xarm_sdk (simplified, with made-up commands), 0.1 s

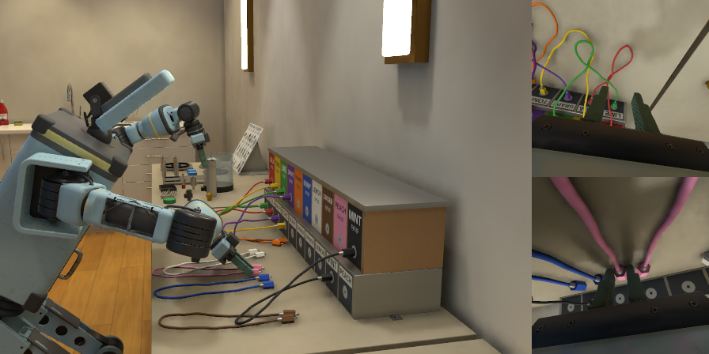R 543 -129 18, 71 -12 -70, 17 99 -1, 19. L 477 484 229, 26 0 -96, -1 100 -1, 38. Base. Camera 308 -1543 557, 19 96 -19, 98 -20 -1
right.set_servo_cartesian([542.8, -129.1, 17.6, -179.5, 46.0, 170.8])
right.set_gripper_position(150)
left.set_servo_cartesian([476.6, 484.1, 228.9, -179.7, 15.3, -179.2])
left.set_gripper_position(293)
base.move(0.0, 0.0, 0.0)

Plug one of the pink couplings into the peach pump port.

right.set_servo_cartesian([548.7, -136.5, 52.9, -180.0, 46.0, 171.2])
right.set_gripper_position(0)
left.set_servo_cartesian([476.9, 484.1, 229.0, -179.7, 15.3, -179.2])
base.move(-0.1, 0.1, 0.0)
